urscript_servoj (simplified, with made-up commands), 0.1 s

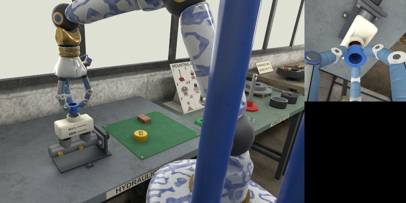R joints -33 21 15 88 -6 71 -148, 396 328 1030, 1 0 -100, -96 -28 -1, 33, tips 0 -23 147, 21 12 146, -22 14 147. Torso joints 485. Camera -314 388 1315, 84 -39 -37, -40 -91 5
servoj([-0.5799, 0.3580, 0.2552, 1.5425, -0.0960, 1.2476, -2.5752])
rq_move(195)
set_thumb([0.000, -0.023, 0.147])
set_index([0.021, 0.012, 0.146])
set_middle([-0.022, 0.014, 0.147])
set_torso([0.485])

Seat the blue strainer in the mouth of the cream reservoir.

servoj([-0.5783, 0.3633, 0.2549, 1.5515, -0.0977, 1.2336, -2.5755])
rq_move(222)
set_thumb([0.000, -0.009, 0.141])
set_index([0.006, 0.003, 0.139])
set_middle([-0.005, 0.002, 0.139])
